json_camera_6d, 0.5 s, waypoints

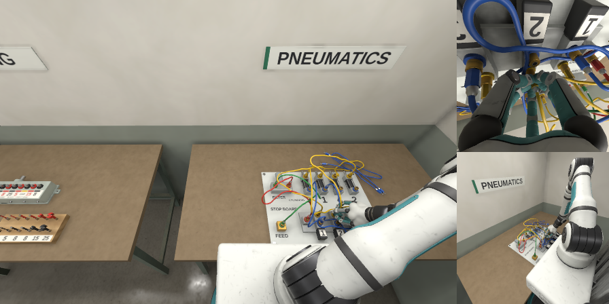R 506 283 874, -30 26 92, -56 -83 4, 7, tips 0 -6 143, 9 0 145, 9 10 146, -11 11 145, -11 0 144. Base. Camera 933, 0 -64 -77
{"arm": {"position": [0.506, 0.283, 0.874], "rotation": [-0.770, 0.502, -0.394, -0.561, -0.826, 0.045], "gripper": 0.007, "thumb": [0.000, -0.006, 0.143], "index": [0.009, 0.000, 0.145], "middle": [0.009, 0.010, 0.146], "ring": [-0.011, 0.011, 0.145], "little": [-0.011, 0.000, 0.144]}, "base": [0.000, 0.000, 0.000]}

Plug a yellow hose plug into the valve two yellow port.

{"arm": {"position": [0.505, 0.282, 0.874], "rotation": [-0.770, 0.499, -0.398, -0.559, -0.828, 0.043], "gripper": 0.000, "thumb": [0.000, -0.012, 0.143], "index": [0.008, -0.003, 0.142], "middle": [0.005, 0.007, 0.142], "ring": [-0.005, 0.007, 0.142], "little": [-0.008, -0.003, 0.142]}, "base": [0.000, 0.000, 0.000]}
